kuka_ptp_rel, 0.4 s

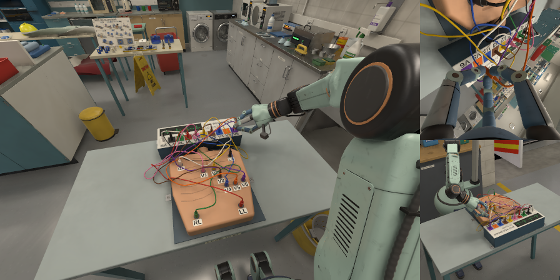R joints 24 17 101 64 63 -111, 527 -35 156, 42 64 -65, 44 48 76, 10, tips 0 -18 147, 11 1 145, -11 1 145. Torso joints 186. Base. Head -13 46. Camera 56 192 587, 68 -16 -72, -22 -97 0

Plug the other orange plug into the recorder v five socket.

PTP_REL {A1 -0.26, A2 0.48, A3 -0.32, A4 0.13, A5 -0.27, A6 -0.03}
GRIP(0.0)
